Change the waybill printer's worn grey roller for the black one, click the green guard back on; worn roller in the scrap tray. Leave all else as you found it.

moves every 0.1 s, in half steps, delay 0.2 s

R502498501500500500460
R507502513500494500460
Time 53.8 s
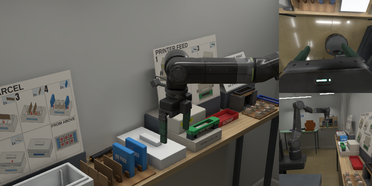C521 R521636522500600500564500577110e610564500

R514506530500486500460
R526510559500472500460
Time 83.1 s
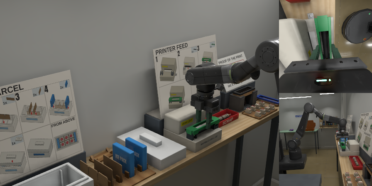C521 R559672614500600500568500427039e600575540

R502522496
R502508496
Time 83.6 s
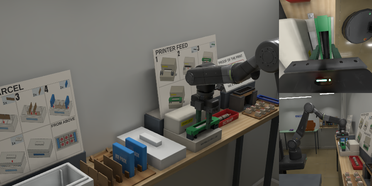C521 R559673614499600500568501427039e600576540

hold
R502492496500500500519
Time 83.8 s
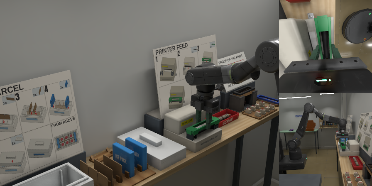C521 R559673614499600500568500427039e600575540

hold
hold
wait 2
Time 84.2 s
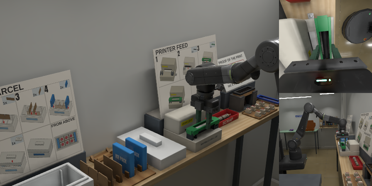C521 R559673614499600500568501427039e600575540

hold
R500488500
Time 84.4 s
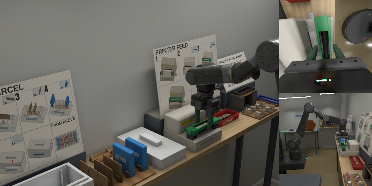C521 R559672614499600500568501427058e600575540

R501468498
R505438496
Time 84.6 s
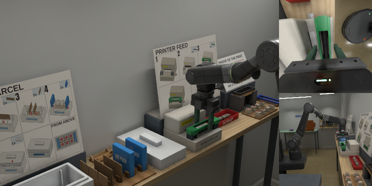C521 R559672614499600500568500427058e600575540

R506410492
R515396483
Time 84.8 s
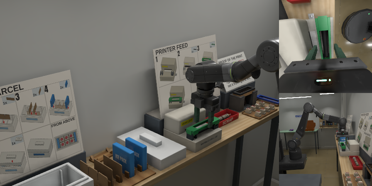C521 R559669614499600500568500427058e601575539

R527398469
R531418467
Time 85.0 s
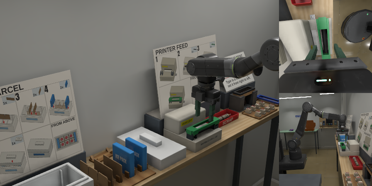C521 R560660613499600500568501427058e603573536

R528444472
R517470484
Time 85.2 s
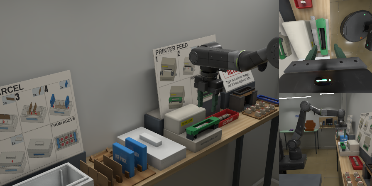C521 R562649611499600500568501427058e607570532

R506488492
hold
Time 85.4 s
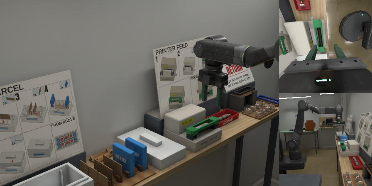C521 R565643607499600500568501427058e611568528

hold
hold
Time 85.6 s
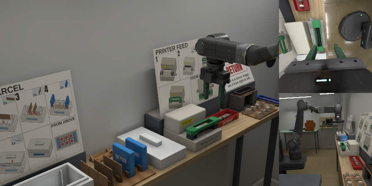C521 R566641607499600500568501427058e611567527

hold
hold
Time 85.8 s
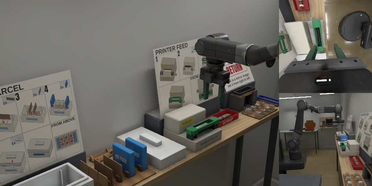C521 R566641607499600500568500427058e611567527

hold
hold
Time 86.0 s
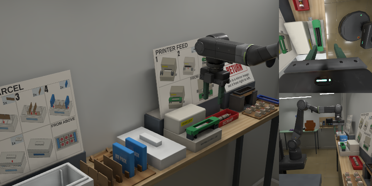C521 R566641607499600500568500427058e611567527

hold
hold
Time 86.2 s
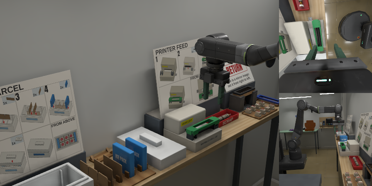C521 R566641607499600500568500427058e611567527

hold
hold
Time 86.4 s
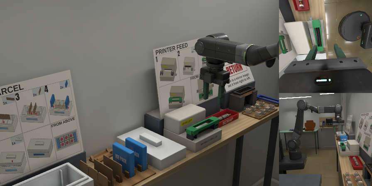C521 R566641607499600500568500427058e611567527

done
